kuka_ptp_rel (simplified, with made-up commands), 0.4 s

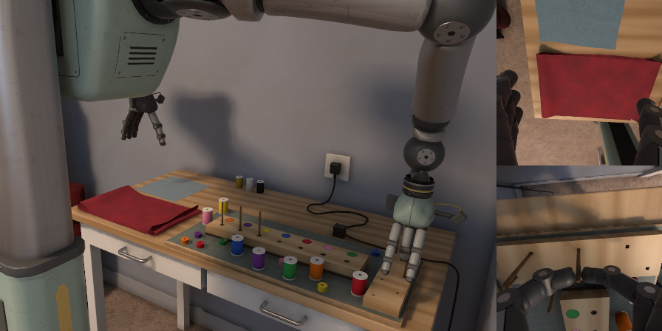R joints 81 72 -120 88 -52 -1 -75, 421 -523 79, 0 0 -100, -100 -1 0, 5, tips 0 -14 129, 23 103 129, 0 10 131, -23 102 129. L joints 102 55 -120 108 -68 0 -128, 480 318 213, 0 0 -100, 0 -100 0, 126, tips 0 76 145, 23 -74 147, 0 -74 147, -23 -74 147. Torso joints 824. Base. Camera -423 -632 501, 82 50 -28, 53 -85 3

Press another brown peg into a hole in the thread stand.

R: PTP_REL {A1 0.87, A2 0.74, A3 0.32, A4 0.79, A5 -1.15, A6 -0.15, A7 -0.10}
R: GRIP(0.0)
R: SET_thumb({thumb_x 0.0, thumb_y 6.6, thumb_z -4.4})
R: SET_index({index_x 0.0, index_y -1.0, index_z 0.8})
R: SET_middle({middle_x 0.0, middle_y -10.7, middle_z -7.5})
R: SET_ring({ring_x 0.0, ring_y -2.1, ring_z 2.1})
